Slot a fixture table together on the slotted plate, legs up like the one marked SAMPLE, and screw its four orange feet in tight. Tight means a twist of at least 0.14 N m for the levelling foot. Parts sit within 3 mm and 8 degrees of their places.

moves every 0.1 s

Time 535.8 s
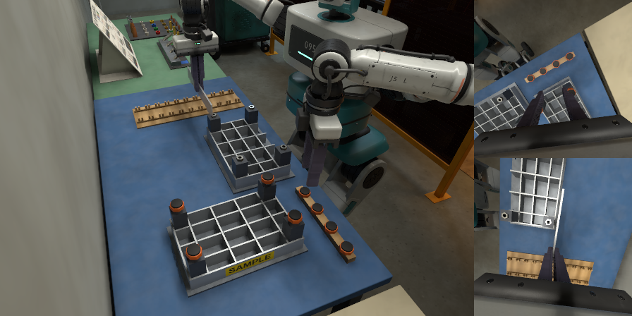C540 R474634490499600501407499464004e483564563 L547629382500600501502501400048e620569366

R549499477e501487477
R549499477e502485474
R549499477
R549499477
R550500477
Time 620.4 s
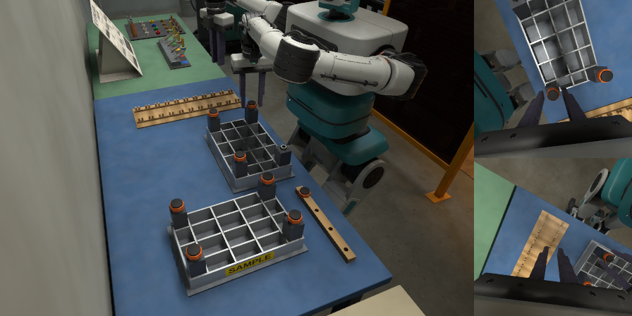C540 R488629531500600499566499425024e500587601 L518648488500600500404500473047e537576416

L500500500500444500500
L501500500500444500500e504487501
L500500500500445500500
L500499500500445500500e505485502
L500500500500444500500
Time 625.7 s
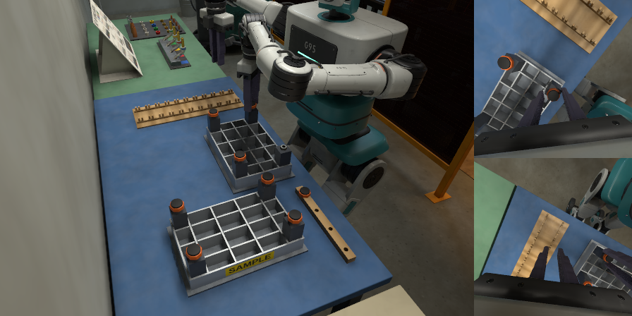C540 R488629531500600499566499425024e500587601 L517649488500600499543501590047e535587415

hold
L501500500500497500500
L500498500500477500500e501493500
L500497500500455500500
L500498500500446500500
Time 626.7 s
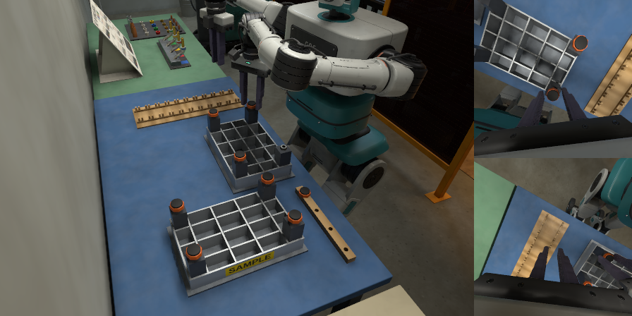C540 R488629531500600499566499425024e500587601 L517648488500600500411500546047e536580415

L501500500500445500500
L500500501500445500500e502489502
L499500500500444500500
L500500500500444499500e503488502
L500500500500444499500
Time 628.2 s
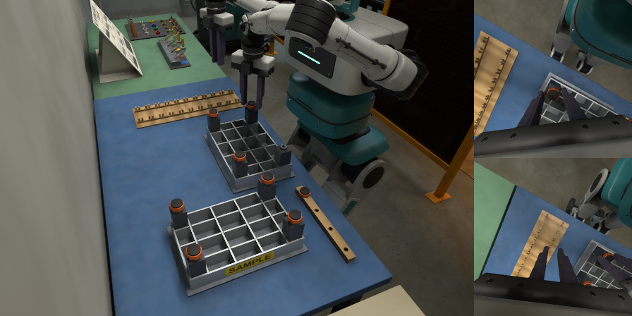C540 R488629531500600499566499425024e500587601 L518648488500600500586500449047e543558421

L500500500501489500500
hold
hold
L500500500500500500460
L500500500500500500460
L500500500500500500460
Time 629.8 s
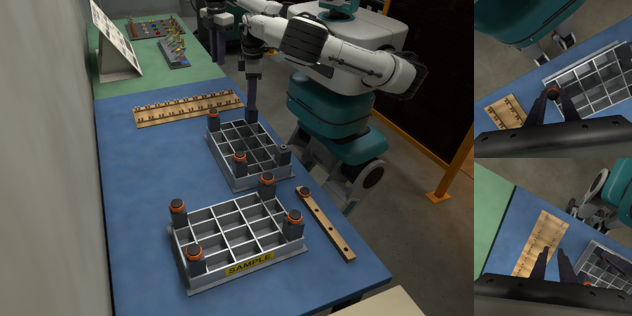C540 R488629531500600499566499425024e500587601 L518648488500600501492501400033e540567417

L500503499500556500500
L500503499500556500500e496513498
L500503499500557500500
L500503499500557500500
L500503499500556500500e496512499
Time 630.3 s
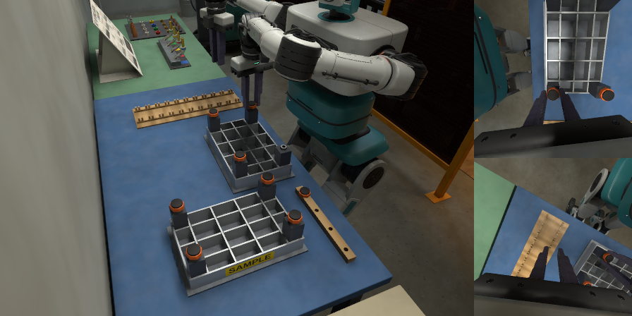C540 R488629531500600499566499425024e500587601 L518648488501600500409501459033e538575416

L500503499500556500500
L500503499500556500500
L500503499500556500500e498510499
L500503499500556500500
L500503499500556501500
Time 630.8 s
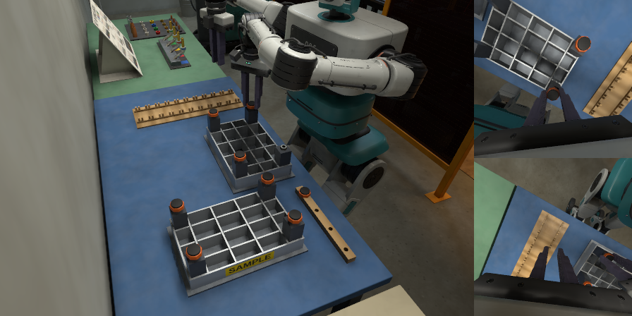C540 R488629531500600499566499425024e500587601 L518648488500600500420500560033e536580415

L499503499500557501500
L499503499500557500500e498507502
L499503500500556500500
L500503500500551501500
L500503499500543501500
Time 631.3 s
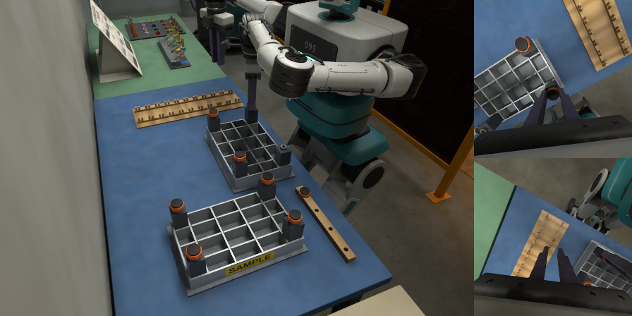C540 R488629531500600499566499425024e500587601 L518648488500600500508500600033e535585415

L500503499500537500500
L499503499500535500500e500503499
L499503500500535500500
L499503500500535500500
L500503499500527500500
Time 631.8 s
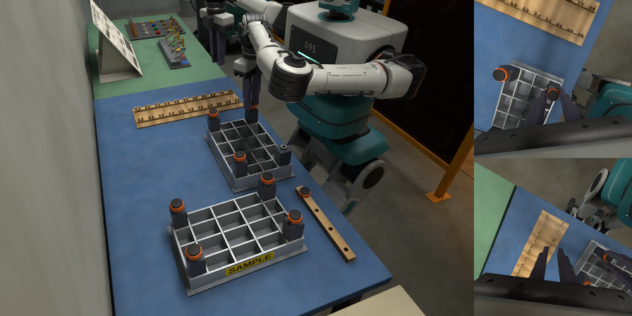C540 R488629531500600499566499425024e500587601 L517648488500600500566500575033e535587415

L501503499499514500500
hold
hold
L500503498500501500516
hold
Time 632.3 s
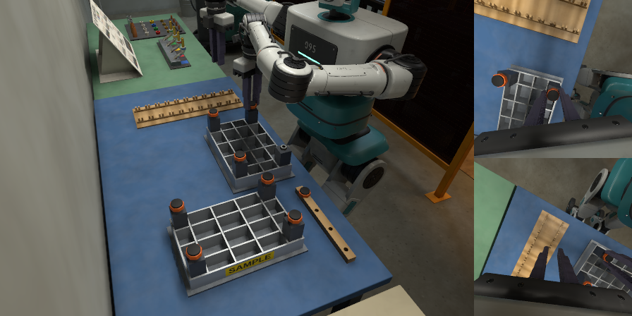C540 R488629531500600499566499425024e500587601 L517648488499600500570500571033e535588415

hold
L500502499
L500498500500500500500
L502487497500495500500
L504478492500486500500
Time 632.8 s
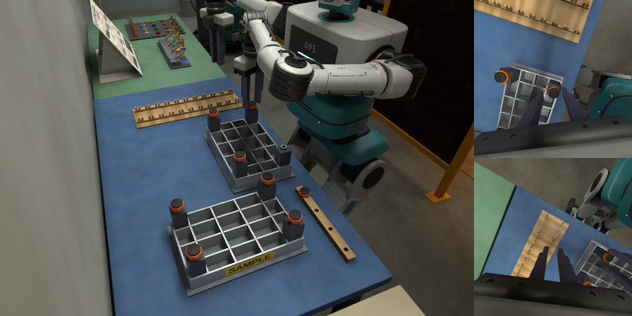C540 R488629531500600499566499425024e500587601 L518645487499600500566500575049e535587414

L507483483500472500500e507486486
L511493475500459499500e511489476
L512499472500454499500e513492473
L512501472499453500500
L512501472499452500500
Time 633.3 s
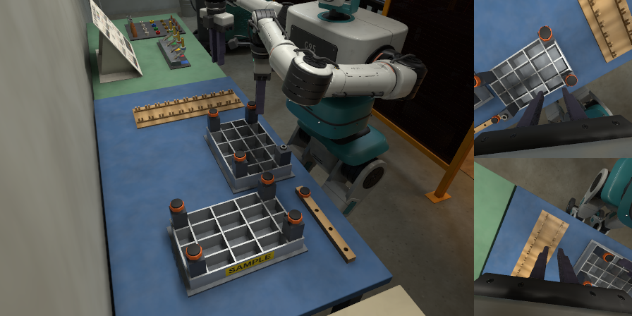C540 R488629531500600499566499425024e500587601 L524642473499600500492500600049e542581402

L512501472500452499500
L512501471500453499500e519493474
L513501471499453499500e520491476
L513501472499453500500e522492475
L512501473500453500500e524493476
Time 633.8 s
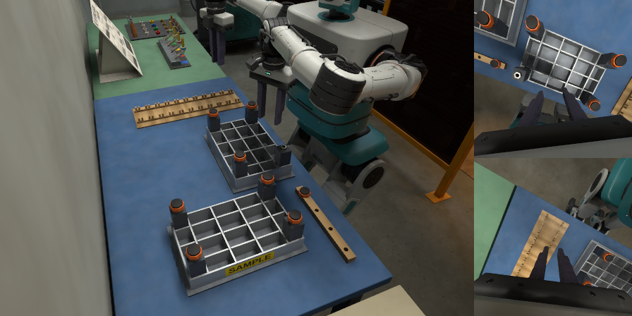C540 R488629531500600499566499425024e500587601 L530643459499600500422500562049e553577387

L512502472500452499500e525494477
L512501472500452499500e526494479
L512501472499453499500e527494480
L512502472499453499500e529495480
L512502472500453500500e531496482
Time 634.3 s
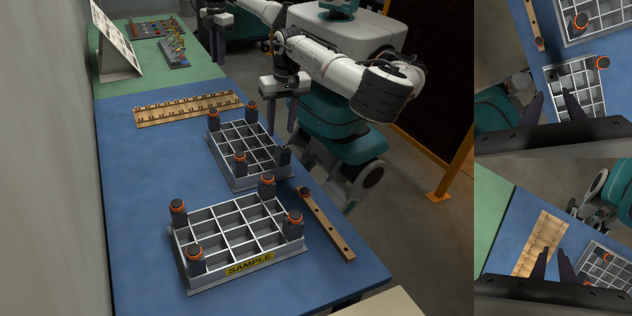C540 R488629531500600499566499425024e500587601 L538644442500600500406500467049e569574375

L512501472500453500500
L512501472499452499500
L512501472499452499500
L512501472500453500500e535500488
L512502472500453500500e535501490
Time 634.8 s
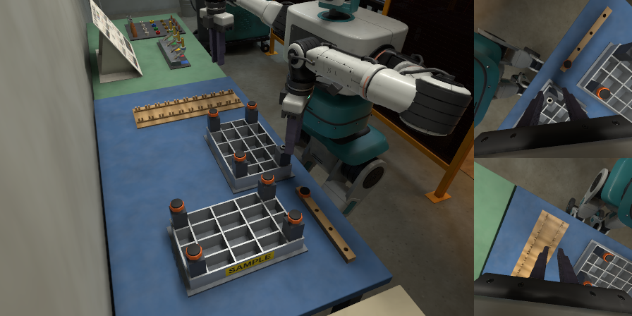C540 R488629531500600499566499425024e500587601 L545644426500600501469501405049e588574366

L512503472500453499500e534504491
L512505472499453499500e533506492
L512508472499453499500e533508493
L512513473500454500500
L510525477500461500500
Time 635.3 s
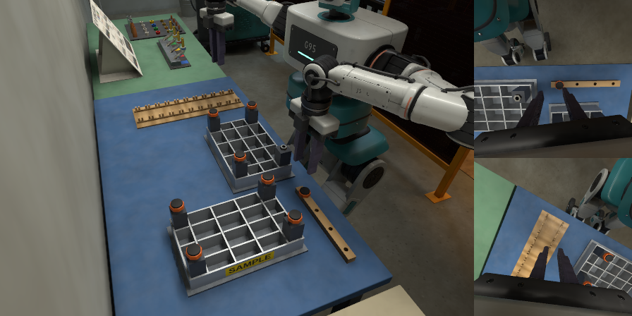C540 R488629531500600499566499425024e500587601 L551648412500600501548501412049e607579362

L507537483499471499500
L504540491499484499500
L502536497
L500525500
L500515500
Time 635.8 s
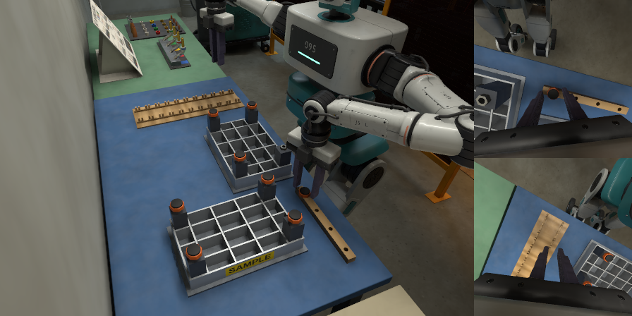C540 R488629531500600499566499425024e500587601 L553668408500600501570500429049e610588360

L499508500
L500505500
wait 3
L500500500500500500460
L500500500500500500460
L500500500500500500460
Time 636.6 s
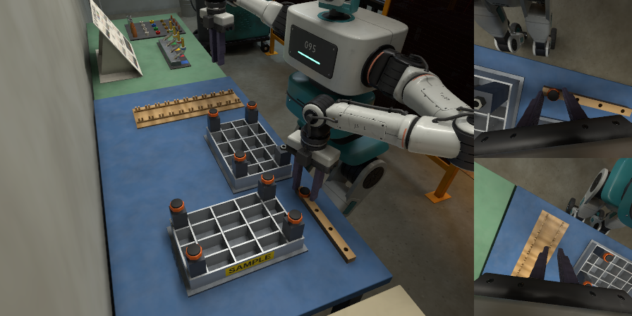C540 R488629531500600499566499425024e500587601 L553670408500600500570500429049e610589360

hold
L500500500500500500461
hold
L500491501
L499476502500499500500e502489501
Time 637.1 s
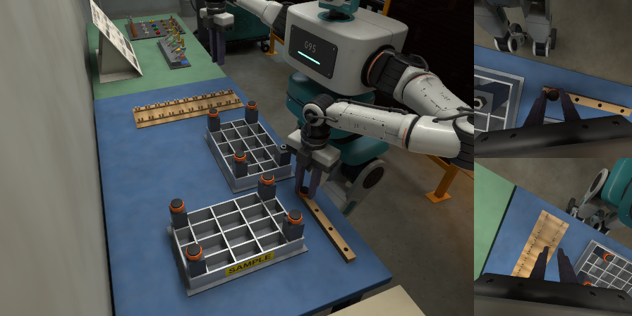C540 R488629531500600499566499425024e500587601 L553668408500600500570500429033e610588360

L495465508500494500500e494480503
L490459519500487500500
L487458527500483500500
L484459531500480500500
L483461533501478500500
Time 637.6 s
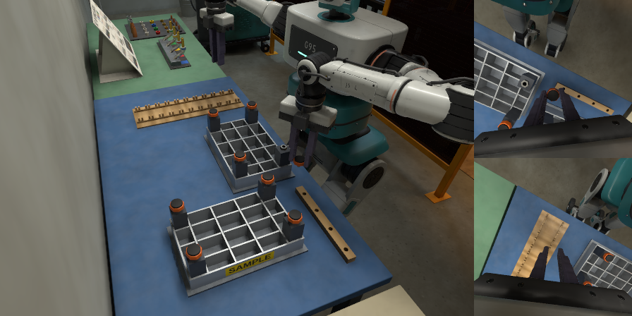C540 R488629531500600499566500425024e500587601 L547646418499600500586500449033e599575364

L483461533501478500500e469467519
L484468531501480500500e473469520
L486481527501482500500e477478518
L491495518500488500500
L496505507500495500500
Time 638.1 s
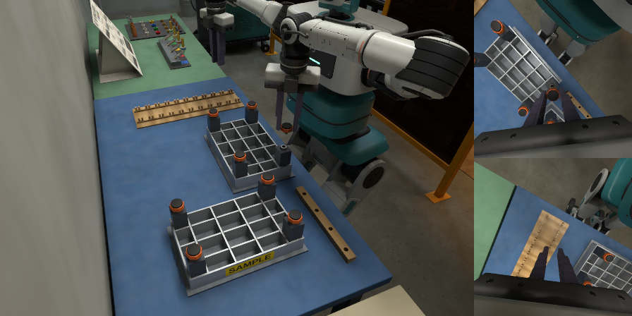C540 R488629531500600499566500425024e500587601 L540633433500600500598500480033e584561374

L499509501
L500507499
L500503500
L500501500
hold
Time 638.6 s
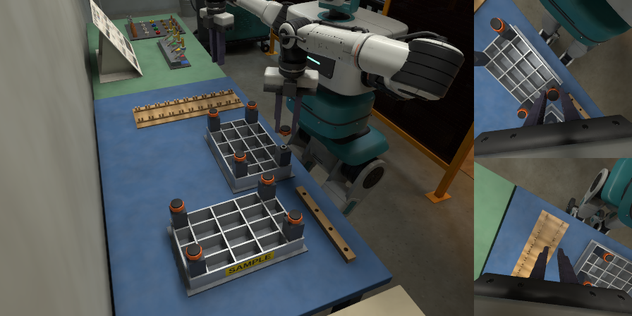C540 R488629531500600499566499425024e500587601 L539636434500600500598500482033e583562373

hold
hold
L500504500
L500509499
L500514499
L501516500
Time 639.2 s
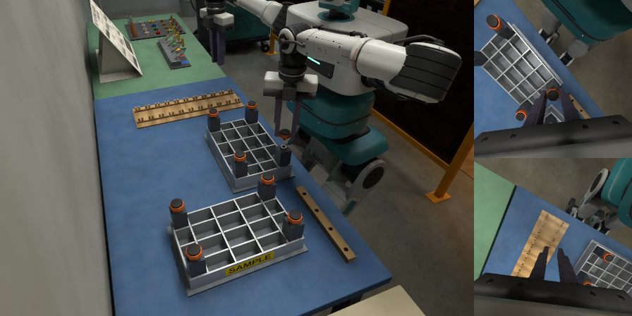C540 R488629531500600499566499425024e500587601 L539640434500600500598500482033e582563373

L500514500500499501500
L500511500
L501509500
L500508500
L500508500
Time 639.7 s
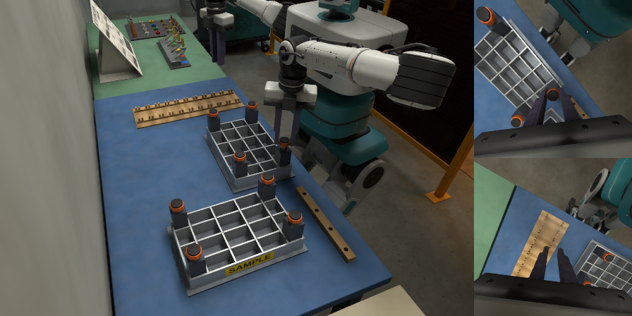C540 R488629531500600499566499425024e500587601 L539646434499600500599501483033e581566372

L500507500
L500504500
hold
hold
L500503500500524500500e500504498
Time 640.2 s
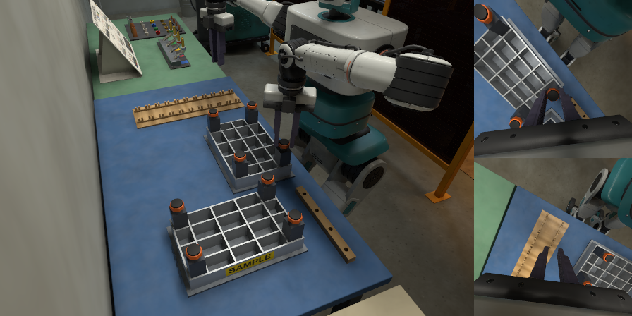C540 R488629531500600499566499425024e500587601 L539647434499600500598500478033e580567372

L500503499500548500500
L501503499501556500500
L501503499501556500500e499511496
L500503500500556500500
L500503500500557500500
